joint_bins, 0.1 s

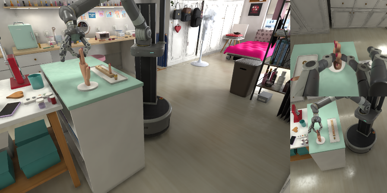R joints 21 35 -23 83 41 81 -40, 710 -249 1021, 57 43 -71, 63 -78 3, 9, tips 0 -19 175, 30 95 176, 0 14 177, -30 95 176. Torso joints 665. Camera 1549 259 1238, -87 -15 -48, -16 99 -2

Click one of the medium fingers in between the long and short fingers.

128 129 128 128 129 127 127 0 128 128 128 128 128 128 128 128 128 128 128 128 128
